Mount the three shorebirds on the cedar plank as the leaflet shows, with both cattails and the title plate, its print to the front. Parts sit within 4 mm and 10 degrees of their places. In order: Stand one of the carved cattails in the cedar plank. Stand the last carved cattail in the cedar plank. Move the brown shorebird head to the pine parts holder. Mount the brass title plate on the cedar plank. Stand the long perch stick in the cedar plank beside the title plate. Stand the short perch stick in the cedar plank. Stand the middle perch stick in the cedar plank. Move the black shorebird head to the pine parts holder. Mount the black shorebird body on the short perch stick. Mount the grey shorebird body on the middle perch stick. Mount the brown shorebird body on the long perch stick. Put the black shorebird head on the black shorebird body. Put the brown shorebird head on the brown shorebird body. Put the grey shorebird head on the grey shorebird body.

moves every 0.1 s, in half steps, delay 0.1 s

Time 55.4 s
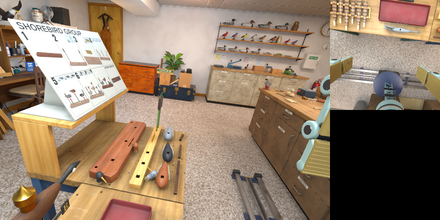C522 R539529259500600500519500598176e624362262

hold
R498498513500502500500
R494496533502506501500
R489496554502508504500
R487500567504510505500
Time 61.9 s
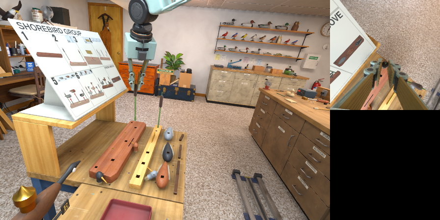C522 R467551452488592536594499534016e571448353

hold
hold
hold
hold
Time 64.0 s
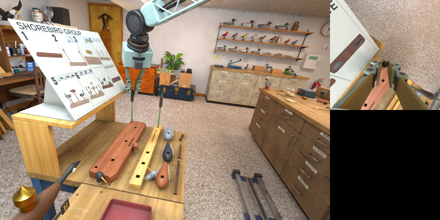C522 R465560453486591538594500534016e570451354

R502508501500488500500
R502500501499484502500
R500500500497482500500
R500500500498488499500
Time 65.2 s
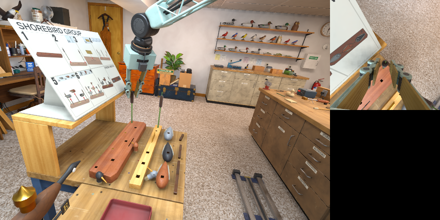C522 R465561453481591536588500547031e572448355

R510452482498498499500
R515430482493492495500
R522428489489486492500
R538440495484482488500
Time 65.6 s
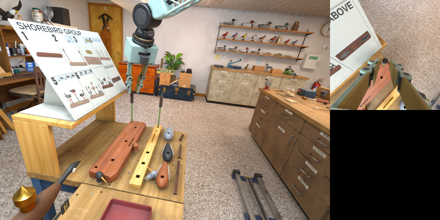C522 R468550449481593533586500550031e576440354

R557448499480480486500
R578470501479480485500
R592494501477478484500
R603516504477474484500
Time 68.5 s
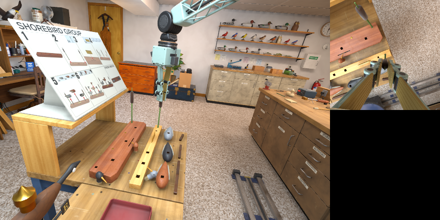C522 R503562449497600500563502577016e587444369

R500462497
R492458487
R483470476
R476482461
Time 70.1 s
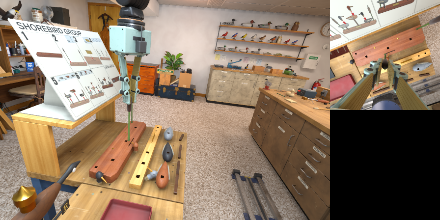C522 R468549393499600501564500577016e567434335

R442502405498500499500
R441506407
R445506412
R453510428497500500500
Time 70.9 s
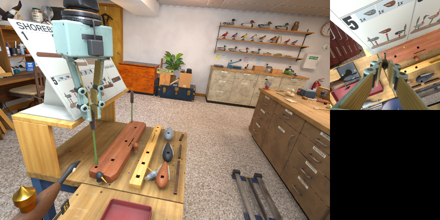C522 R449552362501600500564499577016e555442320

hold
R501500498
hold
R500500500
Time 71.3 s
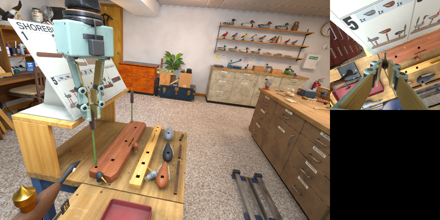C522 R449552363500600499564501577016e556441320

hold
R500506500
R500514500
R499518502
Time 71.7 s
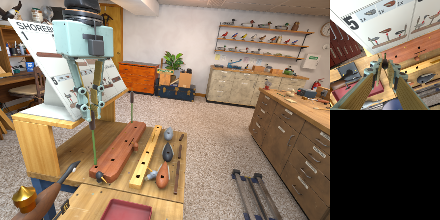C522 R449552363500600499564500577016e556442320

R499514502
R500510500
R500510500
R500508500
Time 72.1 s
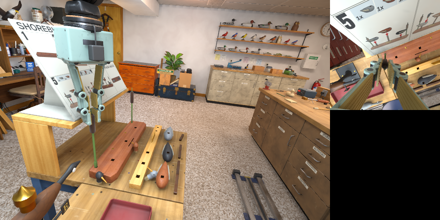C522 R449556363500600499564500577016e555443320

hold
R500500500
hold
hold
R500508500
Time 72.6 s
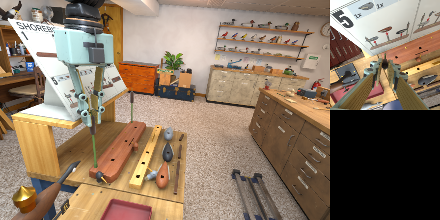C522 R449557363500600499564500577016e555443320

R500516500
R500520500
R500518500
R500512500500494500500
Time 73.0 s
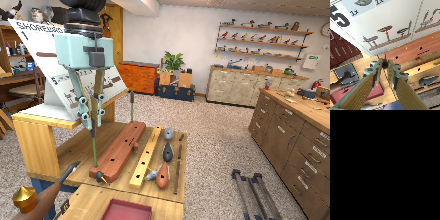C522 R449559363500600499564500577016e554444321

R500506500500488500500
R500502500502484501500
R500502500502482501500
R500502500500488500500
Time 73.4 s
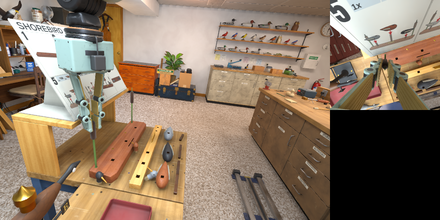C522 R449561363500600500558500582016e554445321

R500502500500496500514
hold
hold
hold
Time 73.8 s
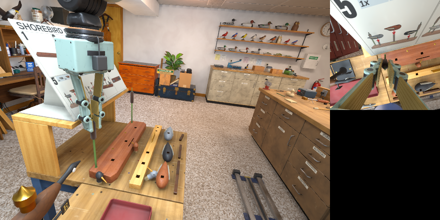C522 R449561363500600500553500585016e554444321

hold
hold
hold
hold
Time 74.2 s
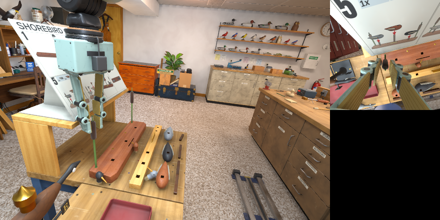C522 R449561363500600500553500585031e554445321

R500494500
R500472500
R500448500
R502428504497498498500
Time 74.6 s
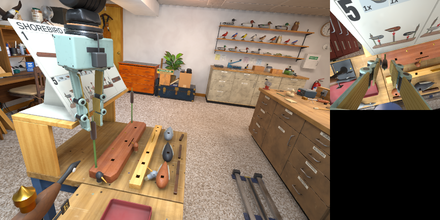C522 R449556363500600500553500585031e555442320

R508422510496496495500
R518438520497496493500
R526458526497496493500
R532488535
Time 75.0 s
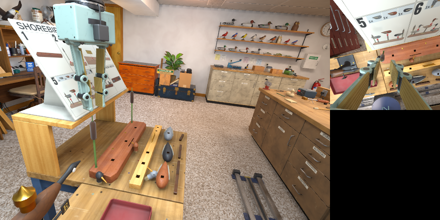C522 R452542366503600498551500586031e557440322

R539512542496496495500
R543536547497496493500
R545558551497496493500
R551572553496494492500
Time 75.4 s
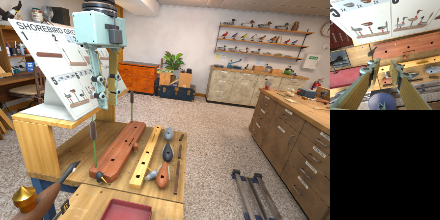C522 R461549376507600496548500588031e560441329

R553580557497494490500
R550590555497494490500
R548594551497492490503
R546592549499492492500
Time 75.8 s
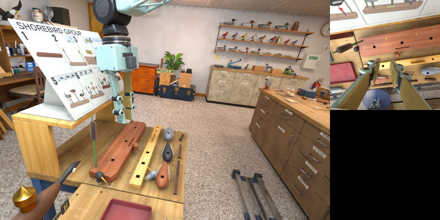C522 R472568388514599493543500590031e560452339

R542592544497494493500
R535580534497496493500
R524560524499496494500
R510534510
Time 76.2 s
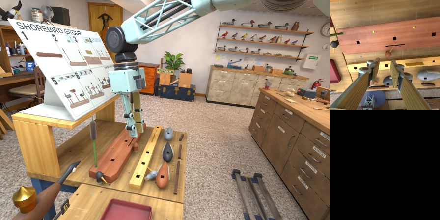C522 R480586396519598491540501592034e559464346

hold
R500498500
hold
hold
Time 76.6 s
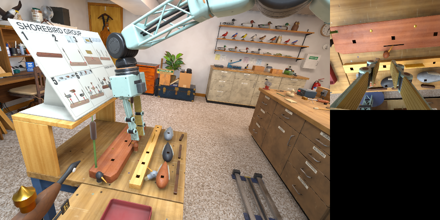C522 R480587396519598492539500592034e559464346

hold
R500518500500496500500
R502536501500492500500
R502542501500492500500
R503536500
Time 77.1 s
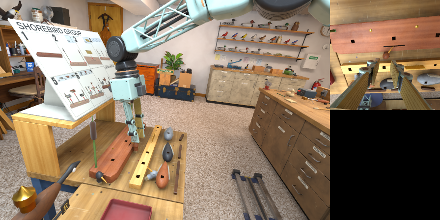C522 R481592397520598492536500593034e558467346

R501532498502498501500
R501532498502498501466
R500516500
R502504501500500500500
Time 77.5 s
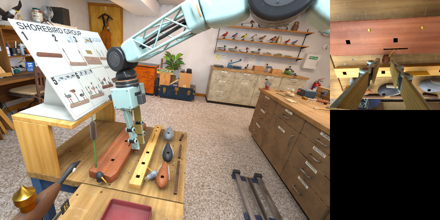C522 R481598396520598493534500594034e558470346

hold
R500500500
hold
R500496500500502500500
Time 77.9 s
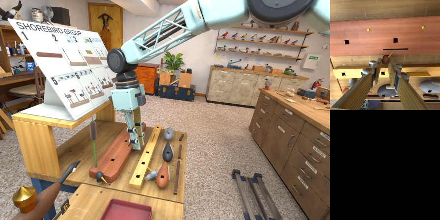C522 R481599396520598493534500594022e557470346

R500484500500504500500
R501470498500510500500
R507470497500520500500
R512478494500532500500
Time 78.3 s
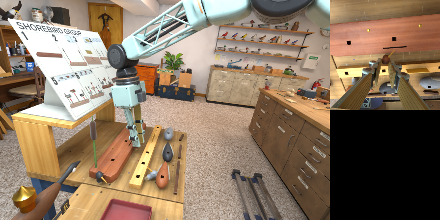C522 R482594396519598492542499591022e559466346

R519484491498544499500
R524480490497550500500
R527482490497556500500
R528484488497556500500
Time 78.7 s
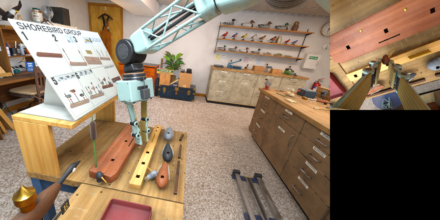C522 R486590394514598485573500569022e564456348

R526490487498550499500
R522494489500544500500
R516500492500534500500
R511504495498524499500
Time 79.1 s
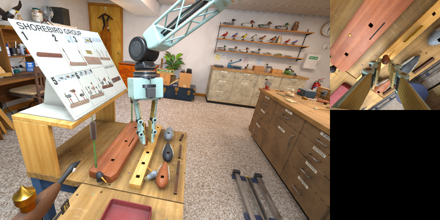C522 R491589392508598482591500542022e568448349

R504506498498512499500
hold
R500500500500500500500
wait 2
R503510495
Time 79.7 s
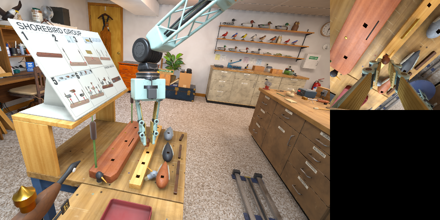C522 R492590391507598480594500535022e569446350

R507520493503502500500
R506522495
R501512498501500498500
R500510500
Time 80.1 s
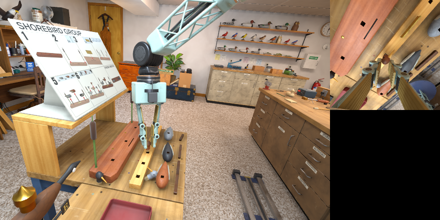C522 R493593390507598482594499534022e569447350

R500510500
R500506500
hold
hold
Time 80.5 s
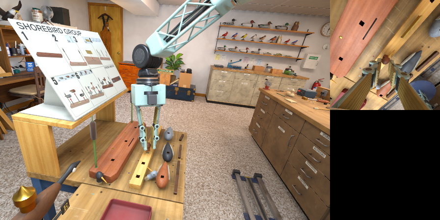C522 R493595390508598481594499534022e568448350

R500510500
R500518500
R500516500
R500504500500500500511
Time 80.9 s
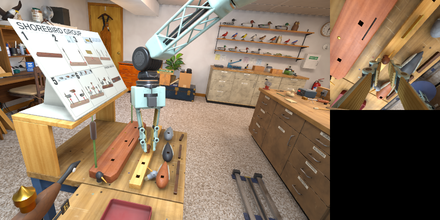C522 R493598390508598481594499534022e568450350

hold
hold
hold
R499496502
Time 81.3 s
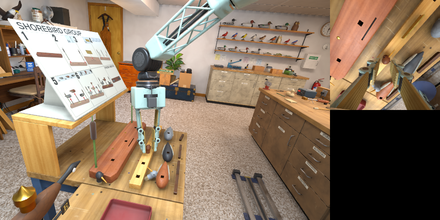C522 R493597390508598481594499534033e568450350

R499476504500502503500
R499458512502504504500
R505456521503510510500
R511472530504518515496
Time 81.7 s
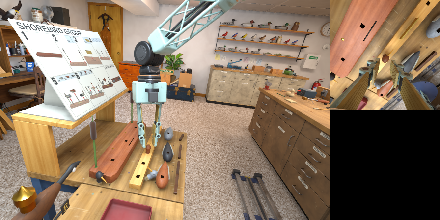C522 R493591392504598483595502531033e571443350

R522480542507524522500
R528484554508530527489
R537490563510536531500
R539492569512538535487
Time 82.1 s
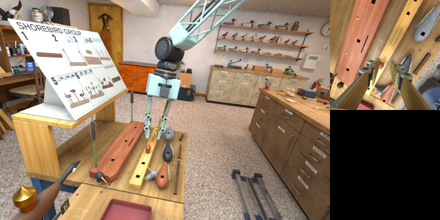C522 R498588402485598488598516513033e580432353

R538496564511536532500
R532500555510530527500
R524506542508524520500
R521510532507518515500
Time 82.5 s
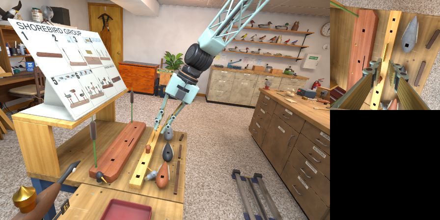C522 R505587415462592502592538491020e593421358

R512508521504512508500
R506504509
hold
hold
